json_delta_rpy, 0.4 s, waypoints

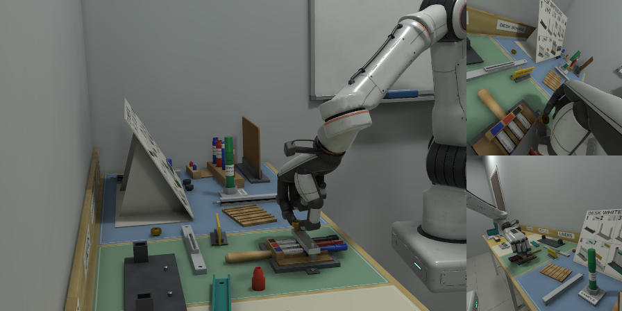R 477 186 43, 1 1 -100, 37 -93 0, 13, tips 26 42 155, 25 89 156, 9 63 98, -14 59 88, -31 58 80. Base. Camera 683 1458 483, -5 -98 -21, -100 6 -3

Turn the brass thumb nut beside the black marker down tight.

{"arm": {"position": {"x": 0.0, "y": 0.0, "z": -0.2}, "rotation": {"roll": 0.0, "pitch": 0.1, "yaw": 0.0}, "grip": 0.05, "thumb": {"thumb_x": -17.2, "thumb_y": 5.3, "thumb_z": 0.1}, "index": {"index_x": 16.2, "index_y": -5.3, "index_z": 0.1}, "middle": {"middle_x": 0.0, "middle_y": 0.0, "middle_z": -0.6}, "ring": {"ring_x": 0.0, "ring_y": 0.0, "ring_z": 0.2}, "little": {"little_x": 0.4, "little_y": 0.0, "little_z": 0.0}}, "base": {"forward": 0.0, "left": -0.1, "turn_left": 0.0}}
